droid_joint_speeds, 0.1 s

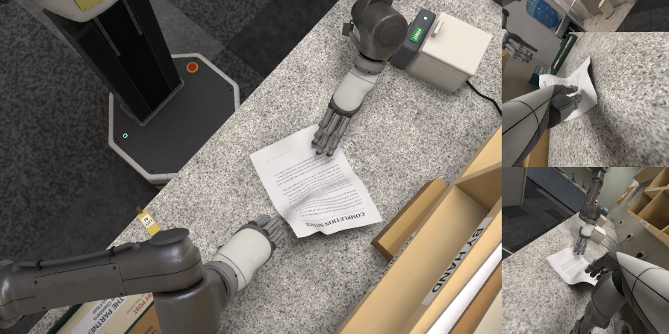R joints 48 62 -46 109 99 -64 -38, 592 -220 188, 0 2 -100, 9 100 2, 104, tips 9 -10 133, 25 113 134, 7 112 135, -11 113 131. L joints 69 58 -115 104 6 -3 33, 571 168 27, 34 1 -94, 2 100 2, 38, tips 31 -105 101, 28 -152 108, 5 -165 110, -19 -157 105. Torso joints 850. Camera 623 -233 953, -15 17 -97, 75 66 -1

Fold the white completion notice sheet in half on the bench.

[0.00, 0.00, 0.00, 0.01, -0.01, 0.00, 0.01, 0.00, 0.000, 0.000, 0.000, 0.000, 0.000, 0.000, 0.000, 0.000, 0.000, 0.000, 0.000, 0.000, -0.17, -0.08, 0.11, -0.12, 0.04, 0.15, -0.01, 0.63, 0.000, 0.000, 0.000, 0.000, 0.000, 0.000, 0.000, 0.000, 0.000, 0.000, 0.000, 0.000, 0.000]
